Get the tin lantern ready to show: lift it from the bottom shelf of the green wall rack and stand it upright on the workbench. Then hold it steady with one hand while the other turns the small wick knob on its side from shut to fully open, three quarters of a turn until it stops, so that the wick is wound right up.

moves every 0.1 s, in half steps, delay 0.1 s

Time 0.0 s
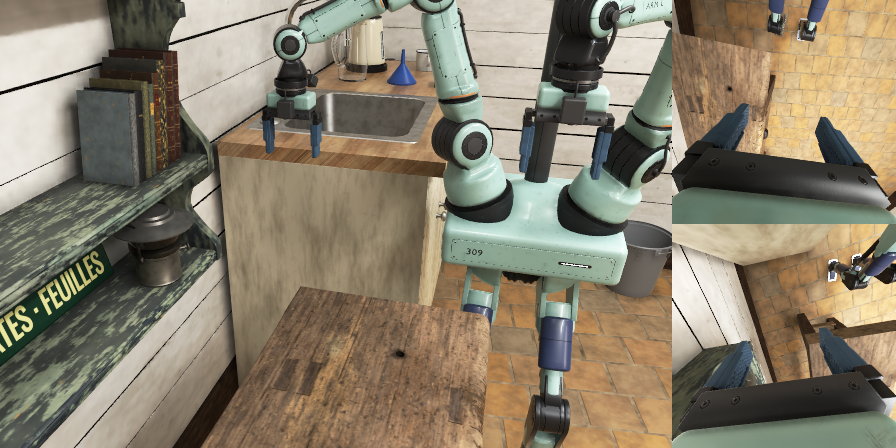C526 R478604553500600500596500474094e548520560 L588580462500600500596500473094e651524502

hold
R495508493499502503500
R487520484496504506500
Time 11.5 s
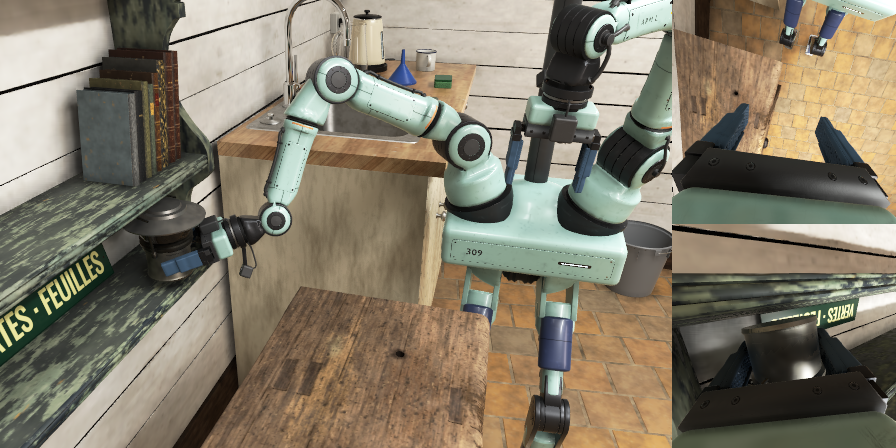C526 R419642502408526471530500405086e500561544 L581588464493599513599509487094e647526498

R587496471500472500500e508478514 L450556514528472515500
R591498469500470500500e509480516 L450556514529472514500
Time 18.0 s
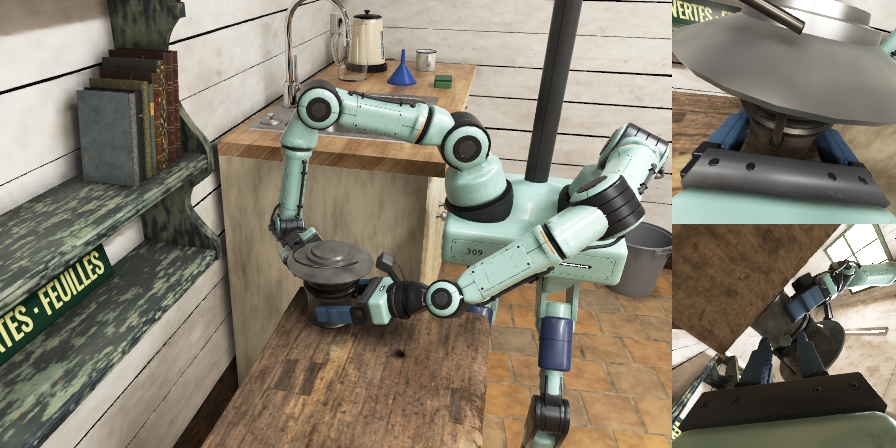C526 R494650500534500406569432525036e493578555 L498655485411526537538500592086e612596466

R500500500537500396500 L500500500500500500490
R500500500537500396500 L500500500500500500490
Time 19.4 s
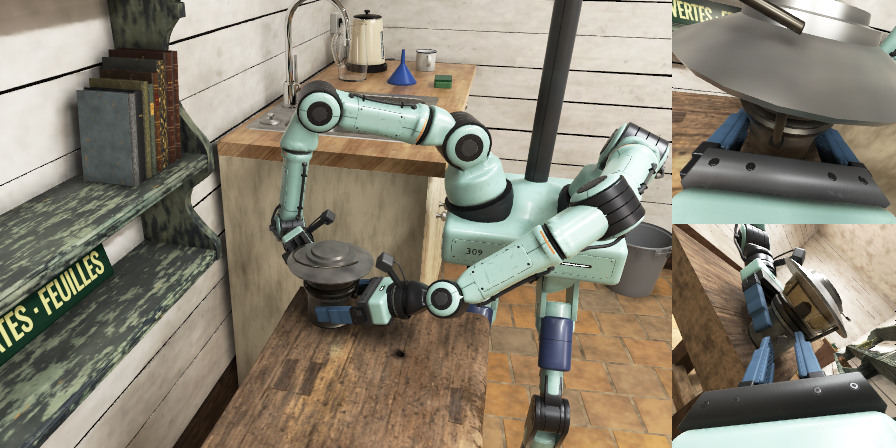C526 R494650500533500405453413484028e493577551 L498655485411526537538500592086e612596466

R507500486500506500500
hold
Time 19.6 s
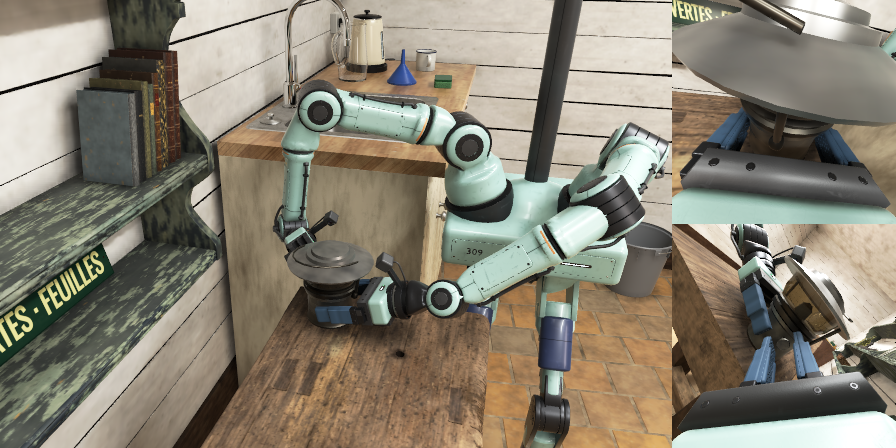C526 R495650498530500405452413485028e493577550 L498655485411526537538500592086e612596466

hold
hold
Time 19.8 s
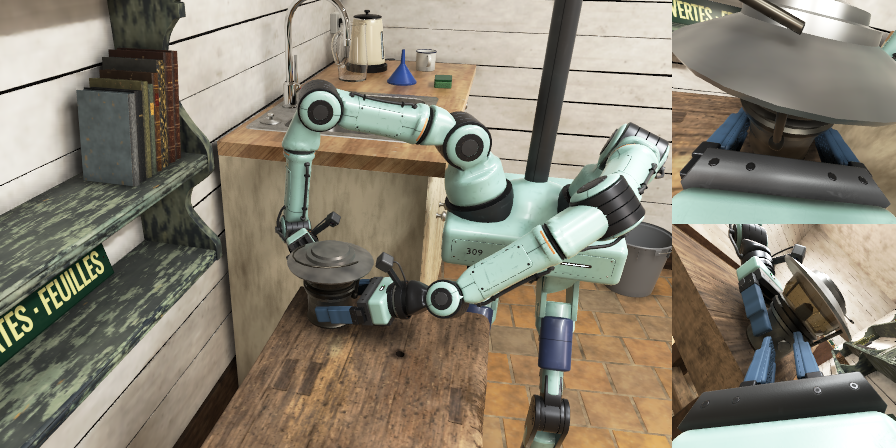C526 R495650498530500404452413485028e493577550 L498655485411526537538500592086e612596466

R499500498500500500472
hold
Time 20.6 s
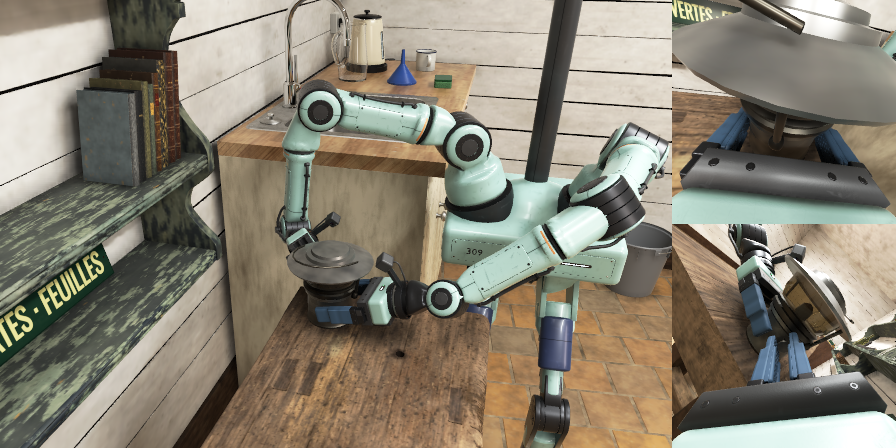C526 R495650498530500404453413485017e493577550 L498655485411526537538500593086e612596466

R500500500477500575500
R500500500471500596500
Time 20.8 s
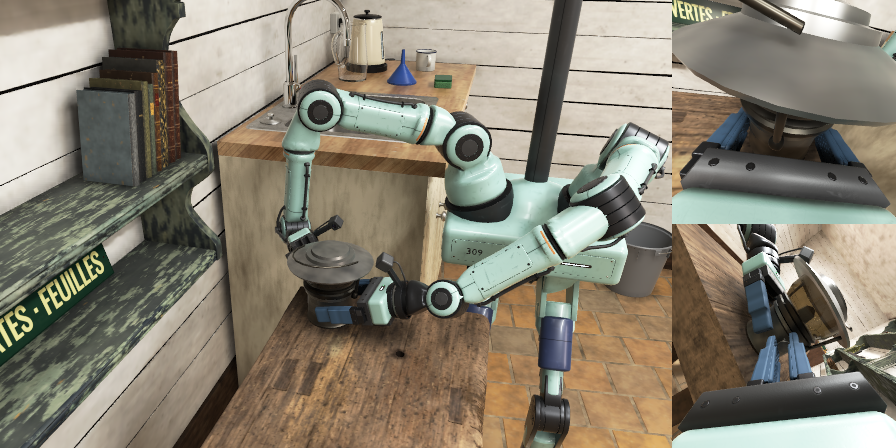C526 R495650498530500405474404492017e493577551 L498655485411526537538500593086e612596466

R500500500466500611500
R500500500465500614500
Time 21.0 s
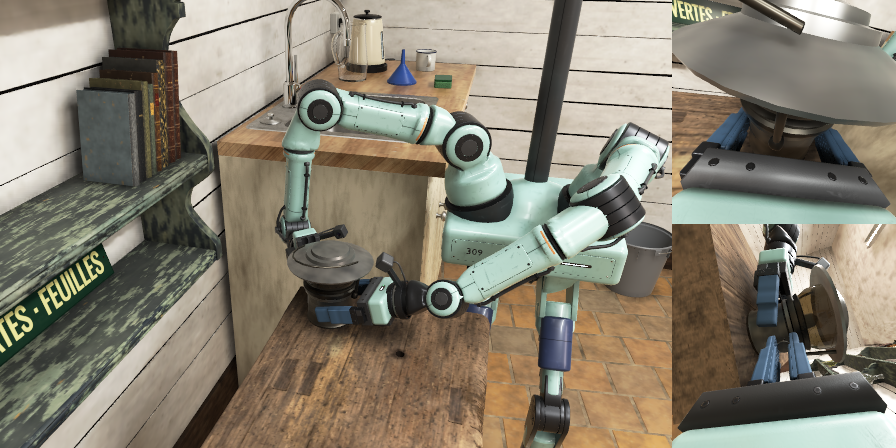C526 R495650498530500405509400503017e493577552 L498655485411526537538500593086e612596466

R500500500466500616500
R500500500466500616500
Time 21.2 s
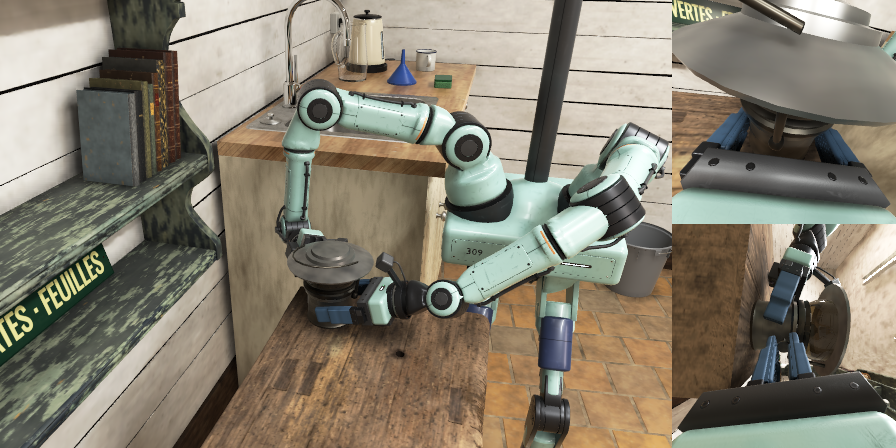C526 R495650498530500405543411514017e493577553 L498655485411526537538500593086e612596466

R500500500464500617500
R500500500464500617500
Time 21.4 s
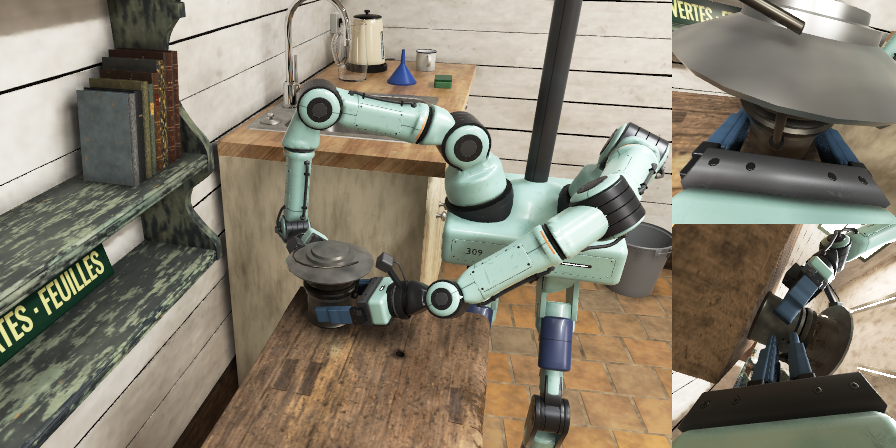C526 R495650498530500405572435522017e493577554 L498655485411526537538500593086e612596466

R500500500465500614500e499500520
R500500500465500614500
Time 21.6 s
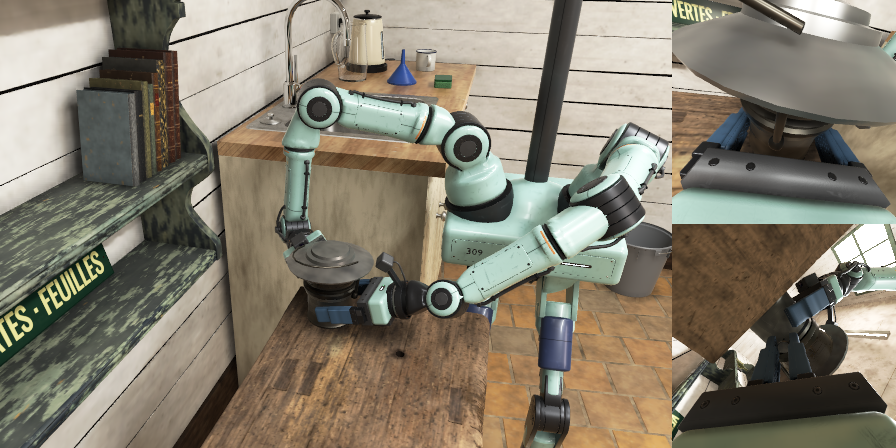C526 R495650498530500405590468528017e493577555 L498655485411526537538500593086e612596466

R500500500465500614500
R500500500464500617500
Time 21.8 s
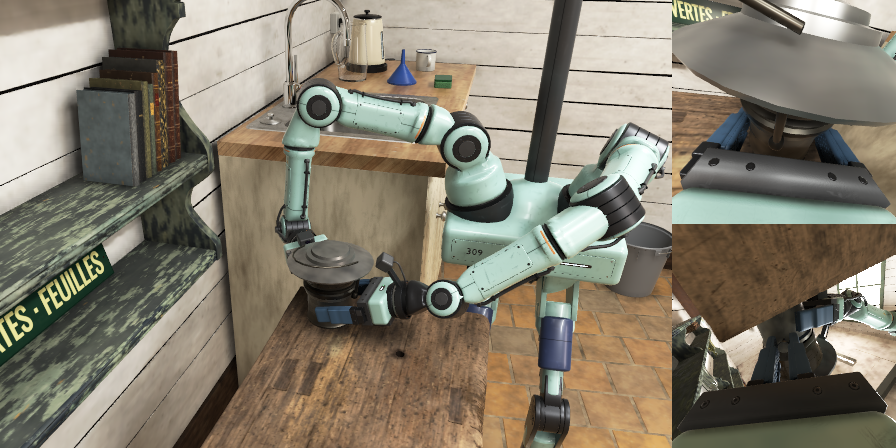C526 R495650498530500405595496530017e493577556 L498655485411526537538500593086e612596466

R500500500464500617500
R500500500464500617500
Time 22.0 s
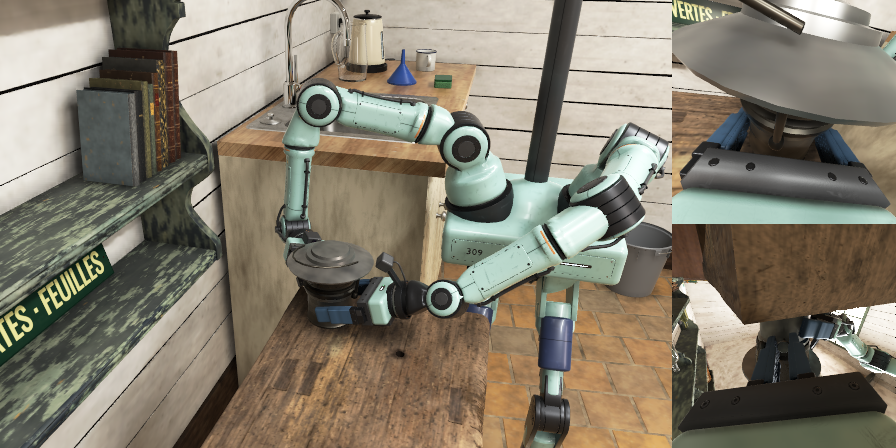C526 R495650498530500405590534528017e493577557 L498655485411526537538500593086e612596466

R500500500466500616500
R502500499465500614500
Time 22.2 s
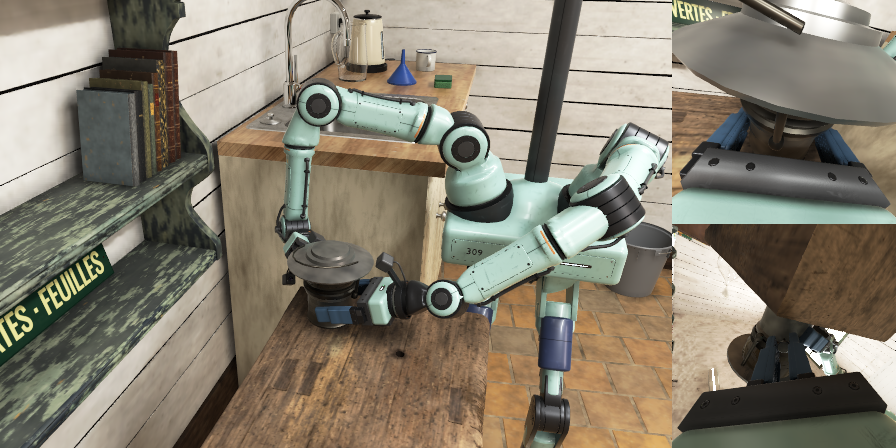C526 R495650498530500405571567522017e493577559 L498655485411526537538500593086e612596466

R502500499465500614500
R502500499464500617500
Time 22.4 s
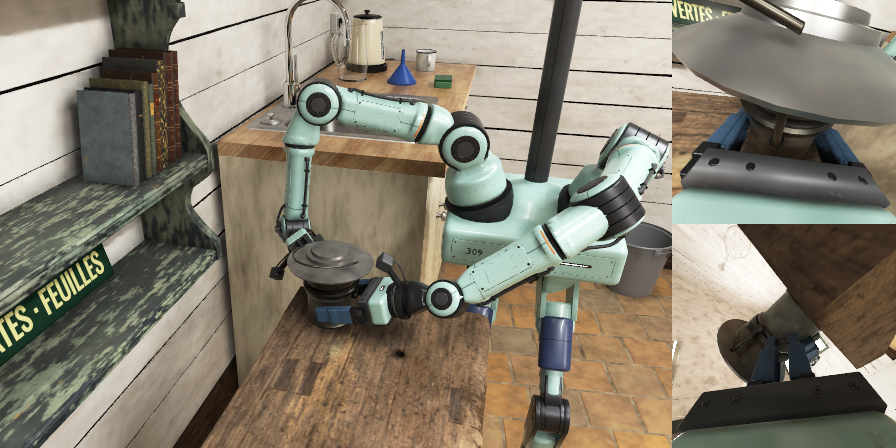C526 R495650498530500404543589513017e493577560 L498655485411526537538500593086e612596466

R500500500464500617500
R500500500464500617500e500504522
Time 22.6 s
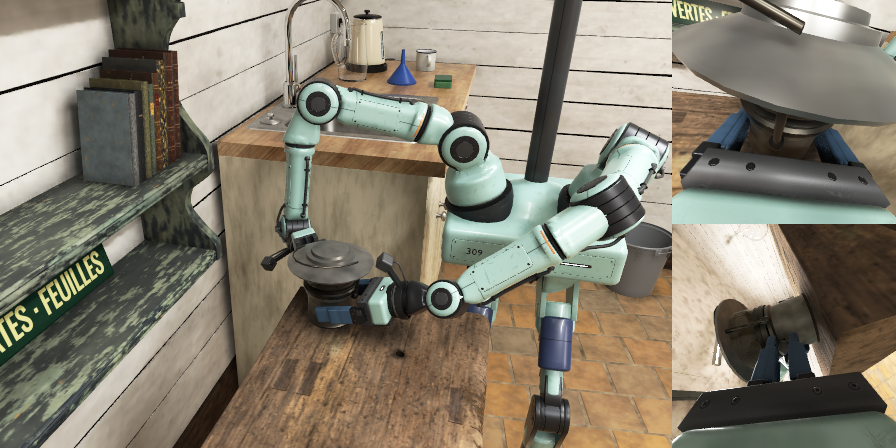C526 R495650498530500404498600499017e493577562 L498655485411526537538500592086e612596466

R500500500465500614500
R500500500464500612500
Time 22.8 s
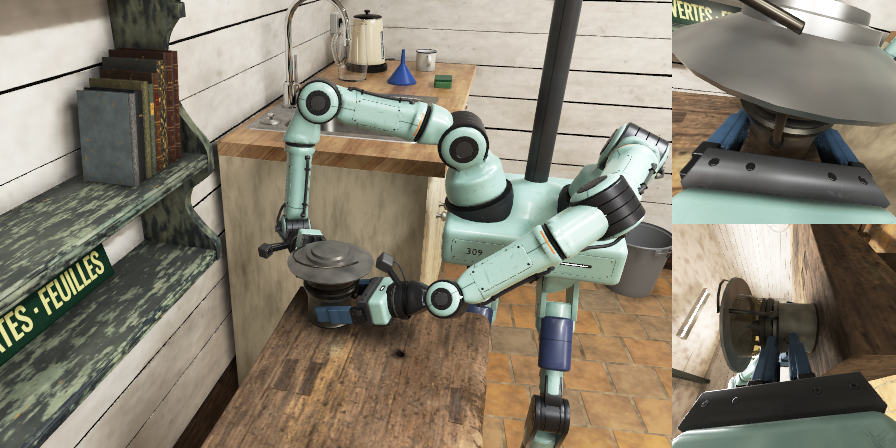C526 R495650498530500404462592489017e493577564 L498655485411526537538500592086e612596466

R500500500468500600500
R500500500474500584500
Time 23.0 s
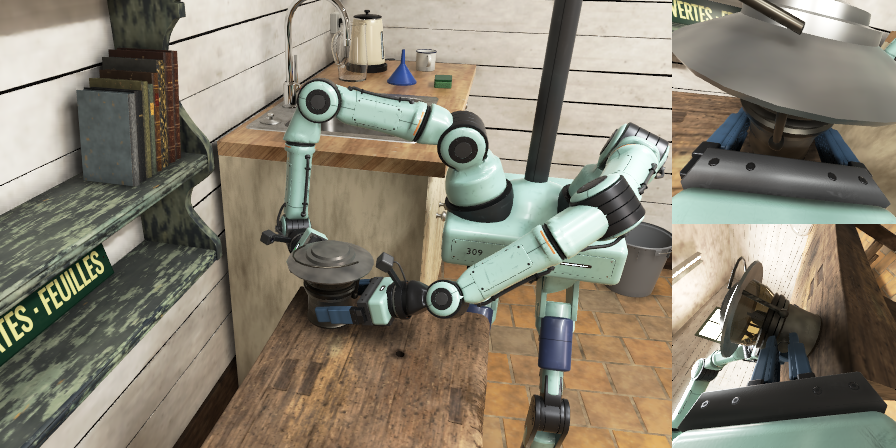C526 R495650498529500404434573480017e493578565 L498655485411526537538500593086e612596466

R500500500480500567500
R500500500485500552500
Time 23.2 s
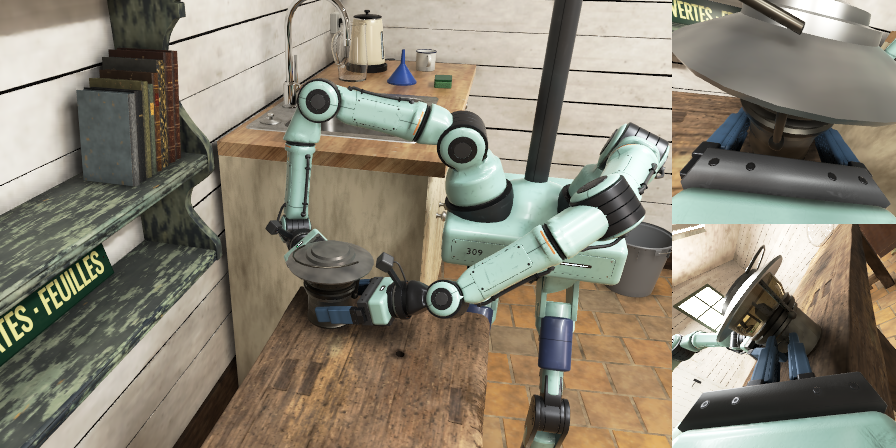C526 R495650498530500404420554475017e493578566 L498655485411526537538500593086e612596466

R500500500488500539500
R500500500491500530500
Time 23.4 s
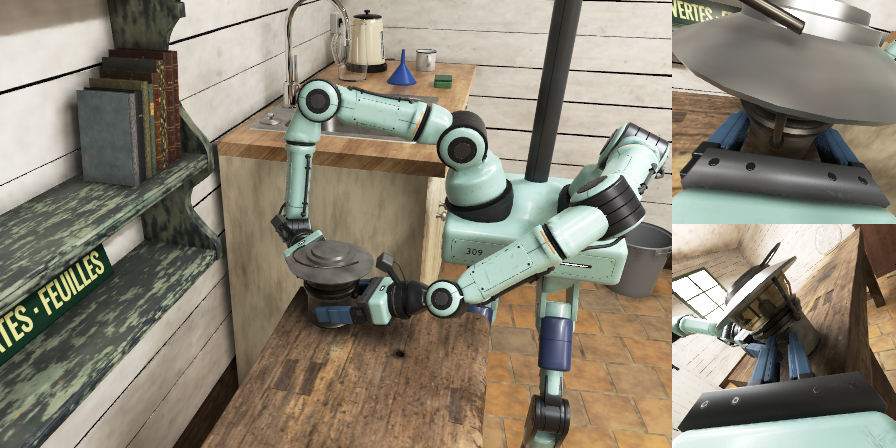C526 R495650498530500404415545474017e493578567 L498655485411526537538500593086e612596466

R500500500495500519500
hold
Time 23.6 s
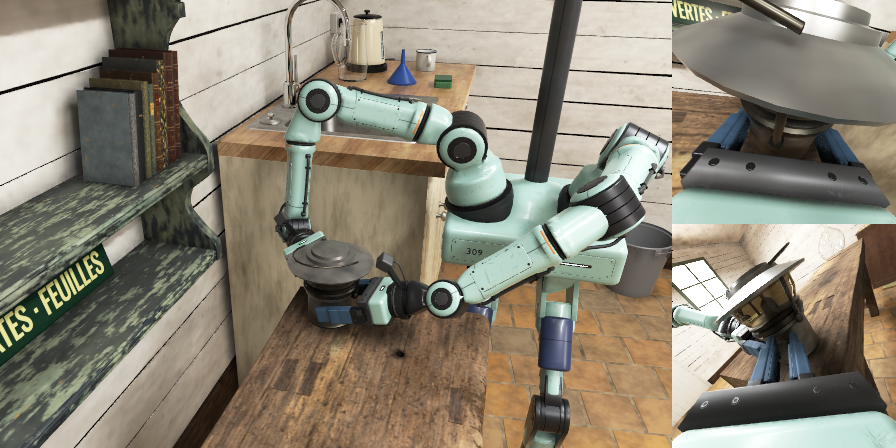C526 R495650498530500404411535472017e493578567 L498655485411526537538500592086e612596466

hold
hold
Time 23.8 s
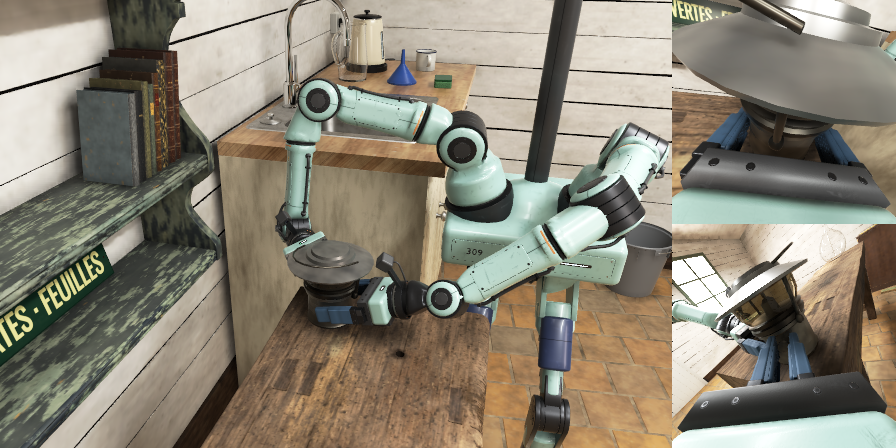C526 R495650498530500404410534472017e493578567 L498655485411526537538500592086e612596466

R500500500500500500521
hold
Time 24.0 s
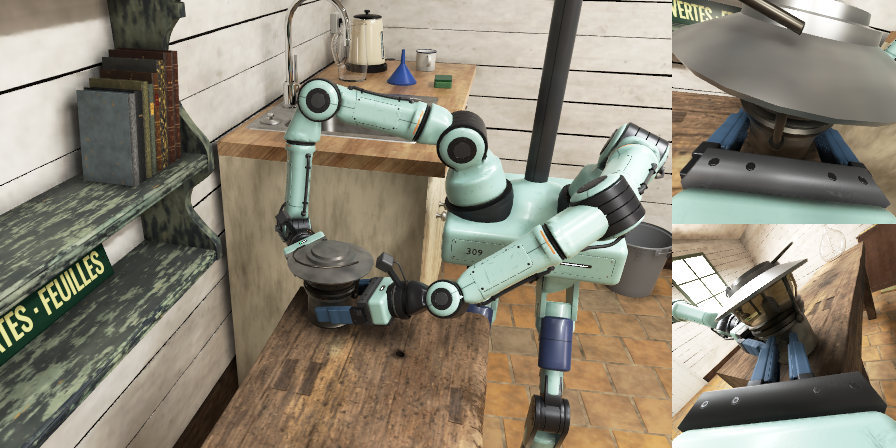C526 R495650498530500404410534472022e493578567 L498655485411526537538500592086e612596466

hold
hold
R499500503 L500500500500500500510
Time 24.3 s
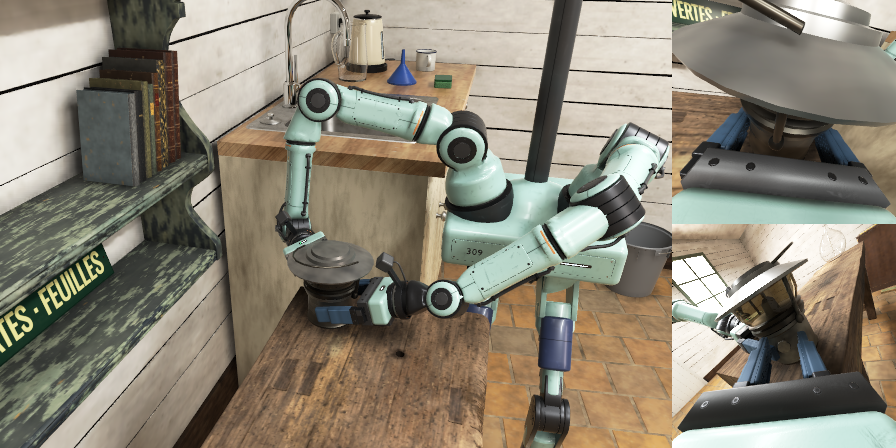C526 R495650498530500404410534472038e493578567 L498655485411526537538500592086e612596466

R497500510
R494500522500500500504 L504500498
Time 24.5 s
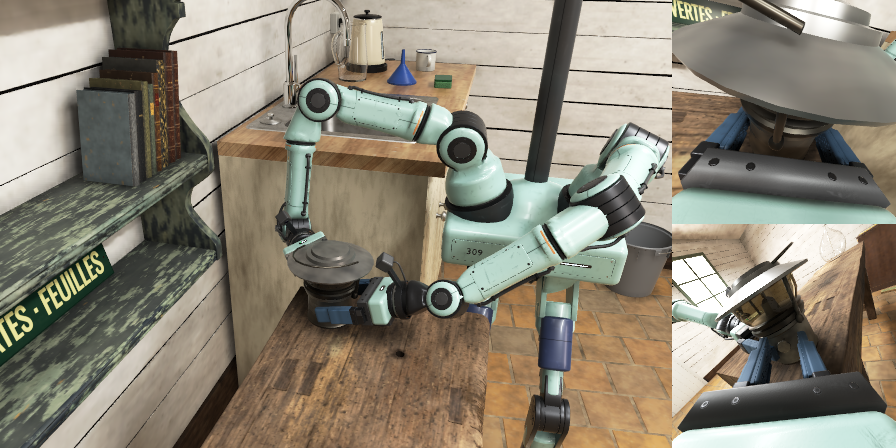C526 R495650498530500404410534472038e493578567 L498655485411526537538500592094e612596466

R489500537 L509500496
R485496547496500500516 L524500490
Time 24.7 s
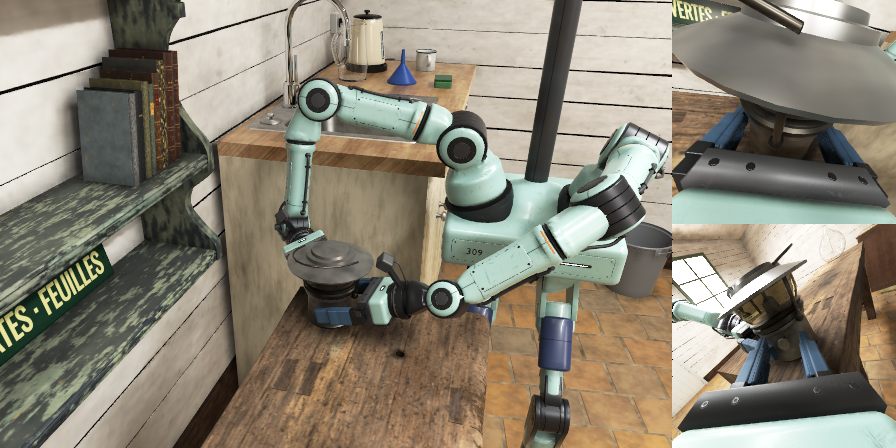C526 R494650501530500405410534472042e493578569 L499655485411526537538500592094e612596466

R482492555490500497500 L541500483
R481486560482500494525 L555500475
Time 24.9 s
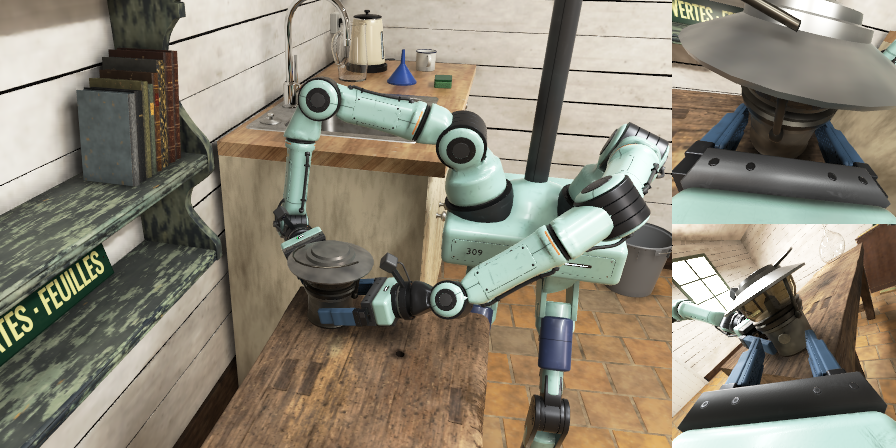C526 R493649506530498405410534471058e493578571 L502655483411526537538500593094e615596464

R480482562475500493500 L567496473
R482480557475500493511 L574492470
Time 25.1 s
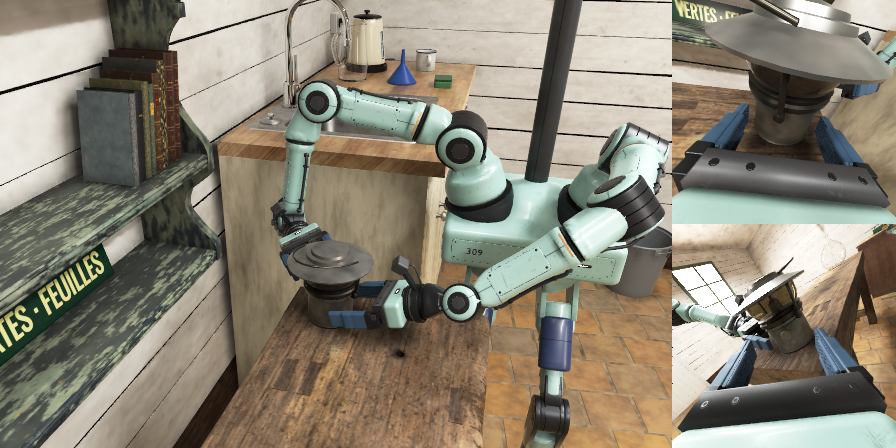C526 R491648510530493405411534470083e493580572 L506655482411526537538500593094e618595463

R486484545480500493500 L578484468
R494490526488500496500 L580478467
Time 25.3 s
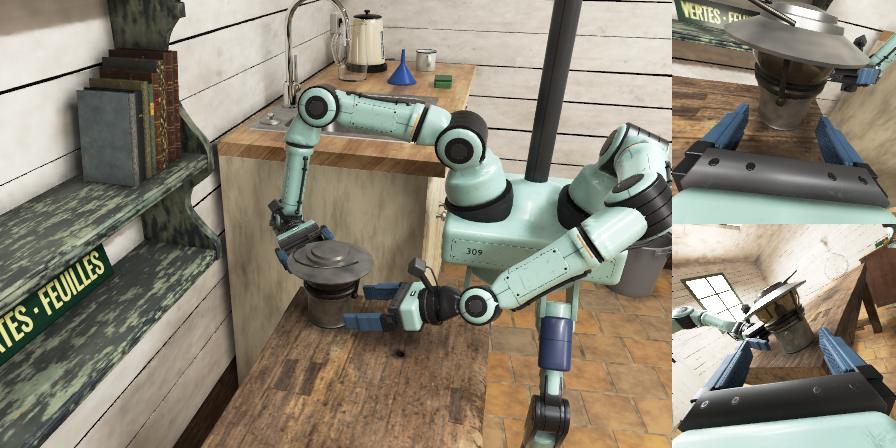C526 R489646516529483406412534467094e493584577 L515653478411526536538500593094e627592459

R496494512493500499500 L580476467
L570478471
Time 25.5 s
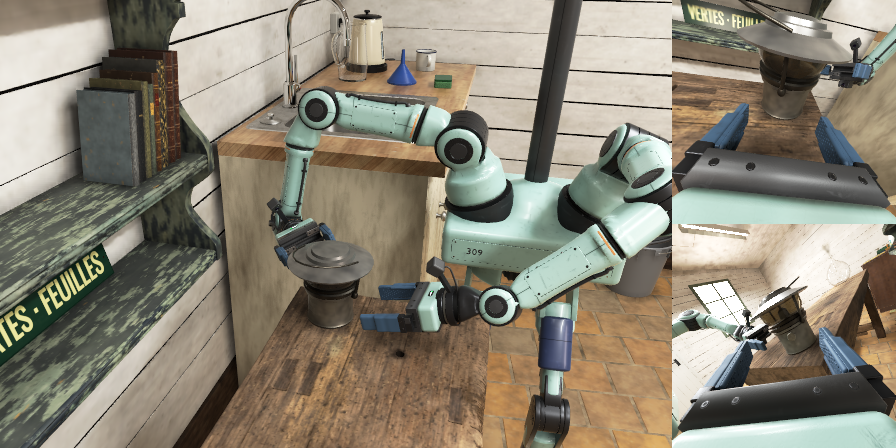C526 R489646518529481406412533466094e493585578 L522651475411526536538500593094e633588457

L554482478
L531488487
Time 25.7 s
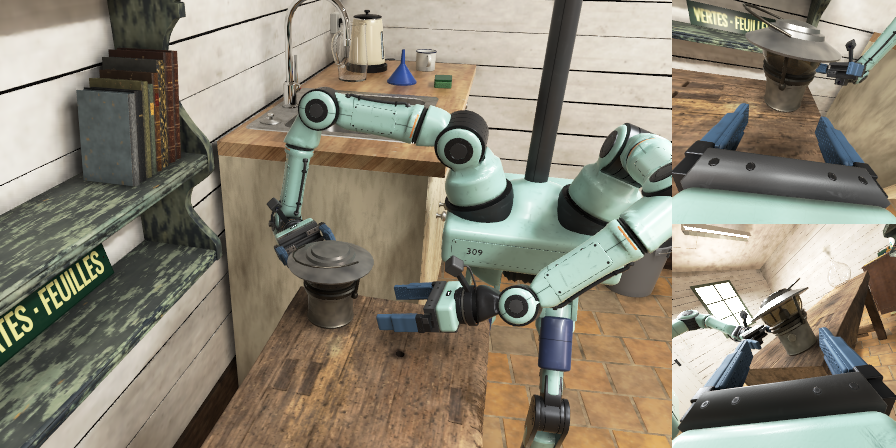C526 R489645518529480406412533466094e493585578 L527650473411526536538500593094e635586457

L515494494
hold
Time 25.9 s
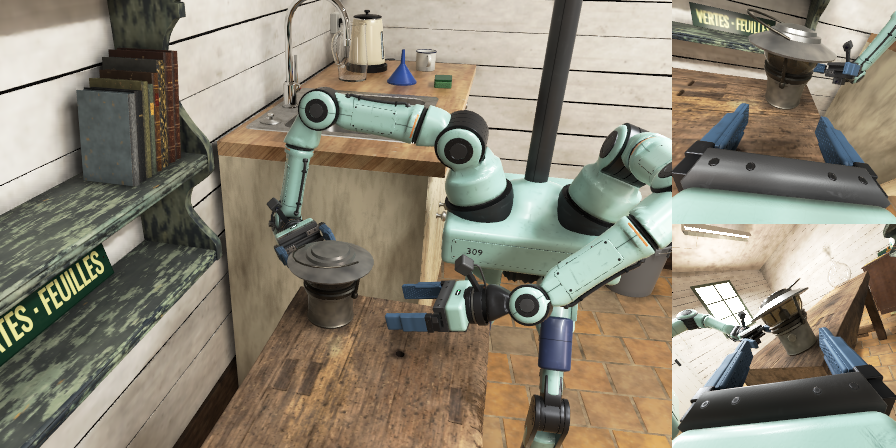C526 R489645518529480406412533466094e493585578 L530648472411526537538500593094e639584457

L500500500
hold
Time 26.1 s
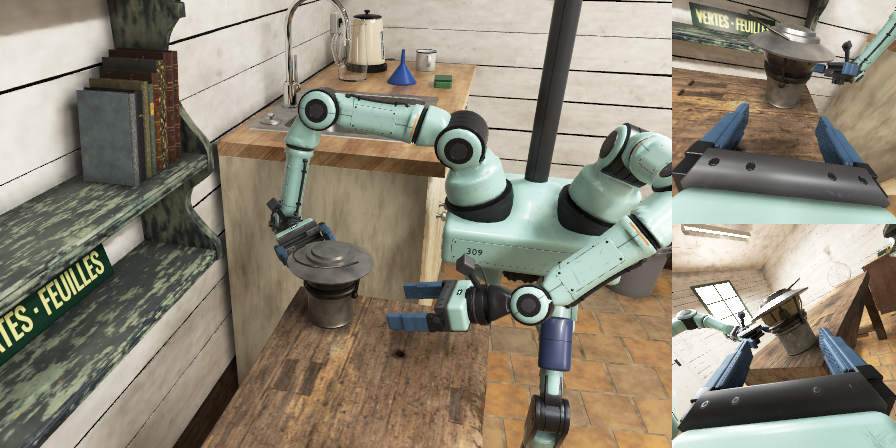C526 R489645518529480406412533466094e493585578 L530648472411526537538500593094e639584457

hold
L500500500
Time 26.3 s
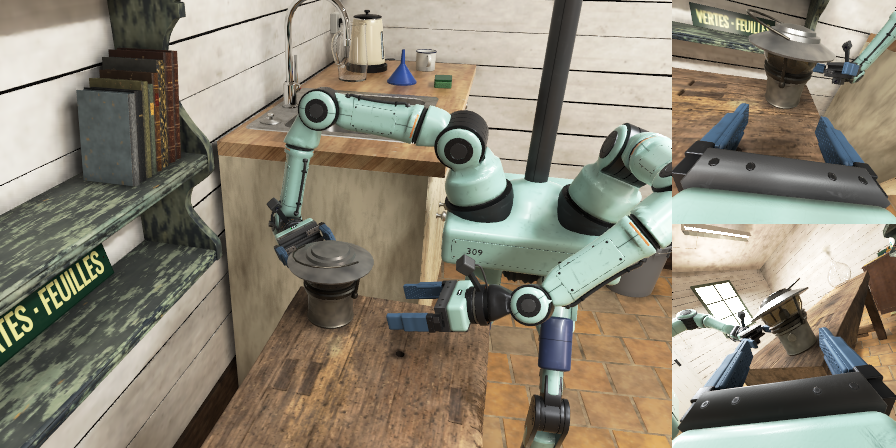C526 R489645518529480406412533466094e493585578 L530648472411526537538500592094e639584457

hold
hold
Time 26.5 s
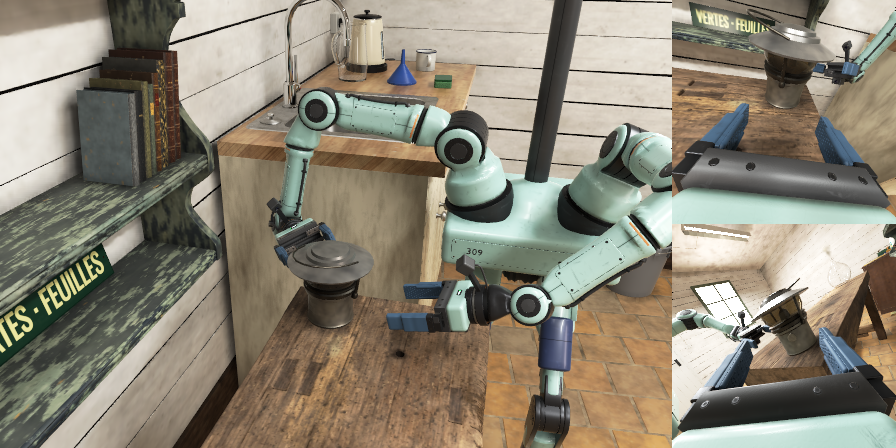C526 R489645518529480406412533466094e493585578 L530648472411526537538500592094e639584457

hold
hold
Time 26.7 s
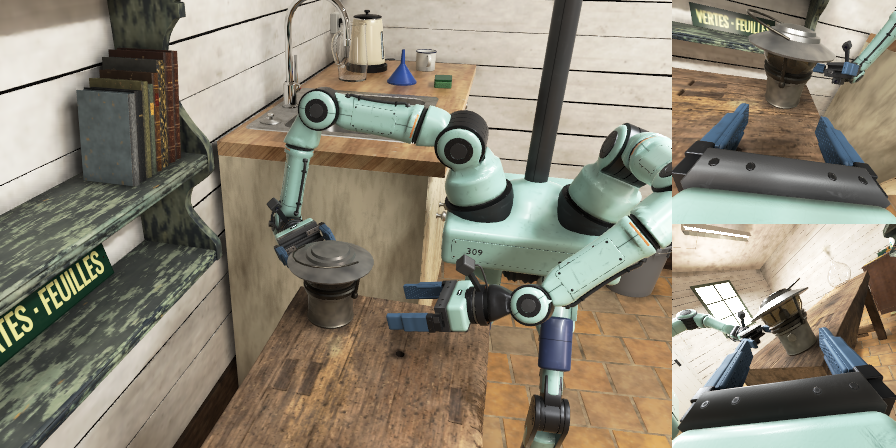C526 R489645518529480406412533466094e493585578 L530648472411526537538500592094e639584457

hold
hold
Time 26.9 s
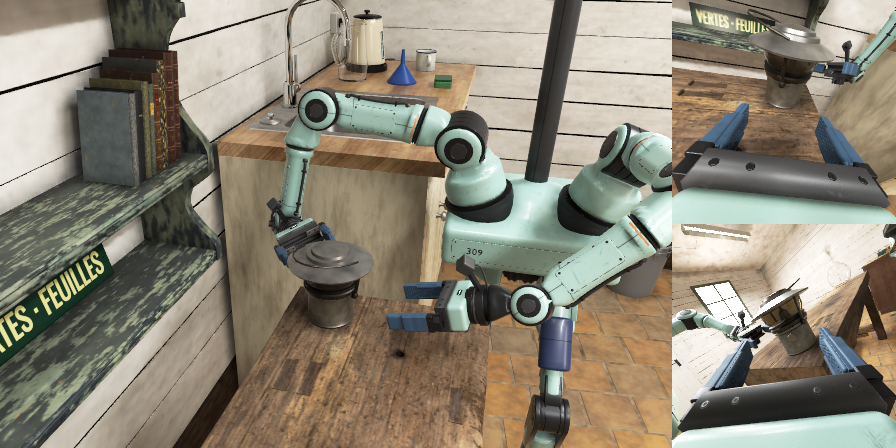C526 R489645518529480406412533466094e493585578 L530648472411526537538500592094e639584457

hold
hold
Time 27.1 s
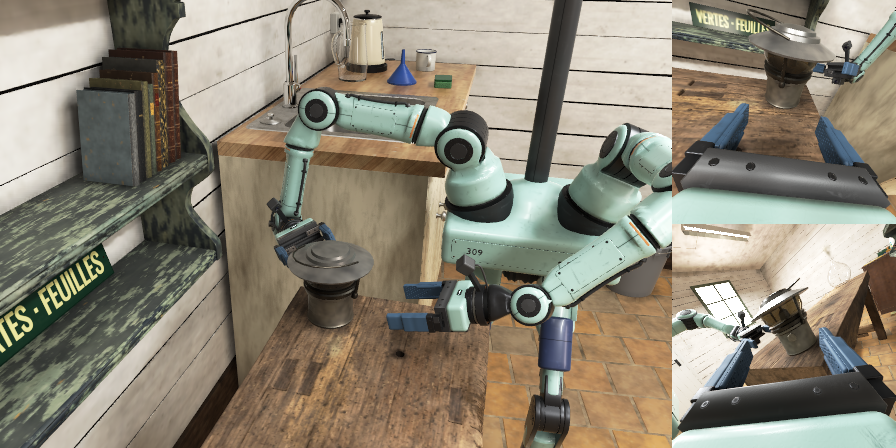C526 R489645518529480406412533466094e493585578 L530648472411526537538500592094e639584457

hold
hold
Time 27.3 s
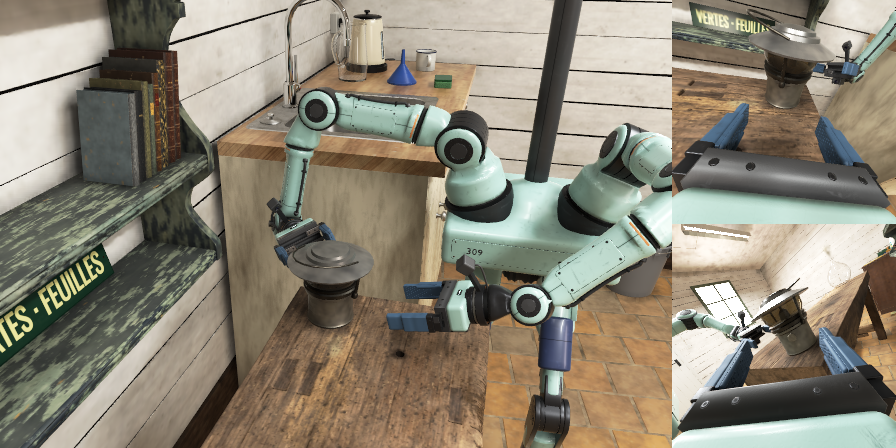C526 R489645518529480406412533466094e493585578 L530648472411526537538500592094e639584457

hold
hold
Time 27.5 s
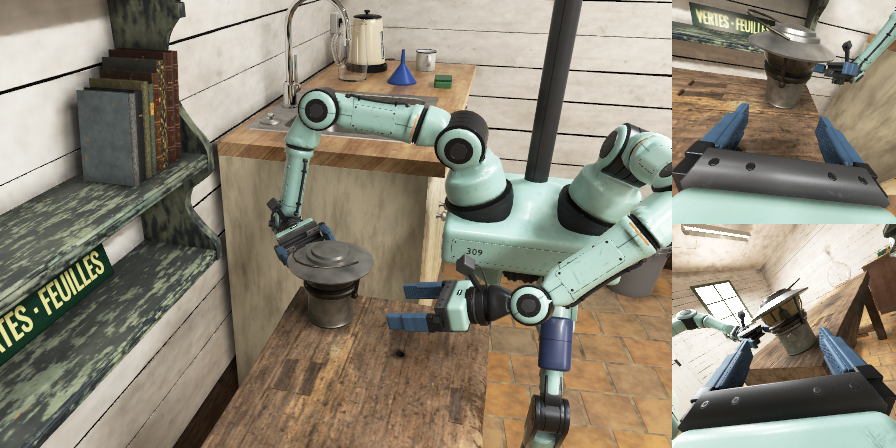C526 R489645518529480406412533466094e493585578 L530648472411526537538500592094e639584457

done
